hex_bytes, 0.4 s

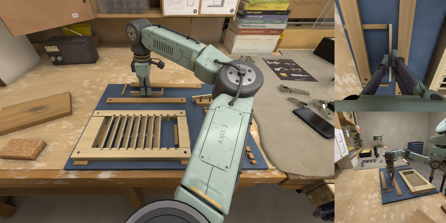R -96 384 536, 0 100 0, -1 0 -100, 5. Base. Head 0 44. Camera 433, 0 69 72, 100 0 0

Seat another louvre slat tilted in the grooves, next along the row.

8398456D57FA8026F1FFF800800800800800
